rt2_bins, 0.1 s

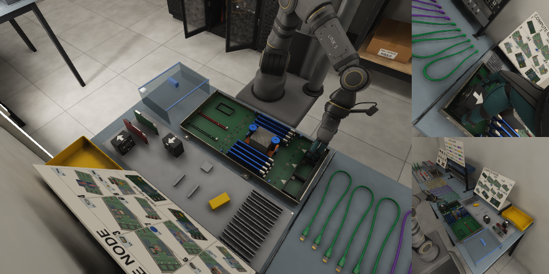R 319 307 61, -3 0 -100, 100 0 -3, 70, tips 13 -2 105, 18 81 105, 3 81 105. Base. Camera 822 309 684, -42 -40 -81, -63 77 -5

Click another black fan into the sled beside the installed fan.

0 128 128 133 128 128 128 33 128 128 128 128 128 128 128 128 128 128 128 128
